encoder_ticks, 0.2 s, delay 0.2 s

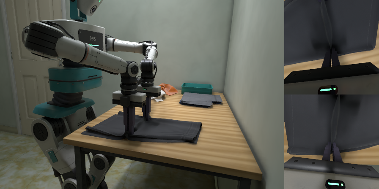R joints 87 41 -106 105 -98 72 -22, 435 -175 797, 1 1 -100, 100 -4 1, 8. L joints 86 12 -105 88 86 -74 -16, 441 9 798, 0 0 -100, -100 4 0, 4. Torso joints 342. Base. Camera 740 -836 1120, -35 91 -22, 93 36 2
3035,2512,837,3240,936,2869,1798,8,3021,2184,858,3045,3029,1204,1869,4,342,0,0,2048

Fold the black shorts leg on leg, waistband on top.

3041,2514,840,3246,943,2881,1799,5,3028,2185,863,3048,3034,1194,1869,4,342,0,0,2048
